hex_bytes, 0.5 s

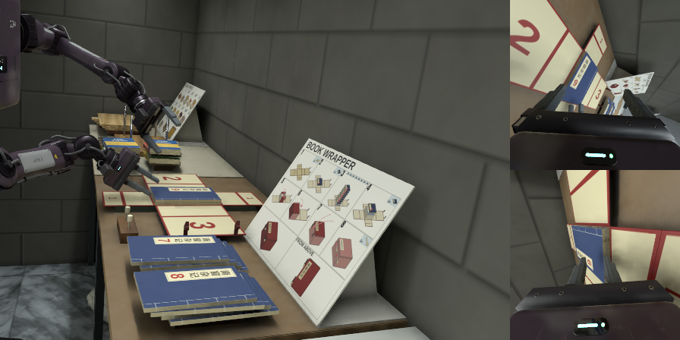R -255 397 1304, 81 50 29, -47 86 -17, 32. L -244 279 1455, 71 57 -41, 50 -82 -28, 110. Base. Camera 457, 3 24 97, 99 -11 0

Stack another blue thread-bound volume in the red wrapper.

B7A73D5518217FF7FBB53800800800800800800000800800800
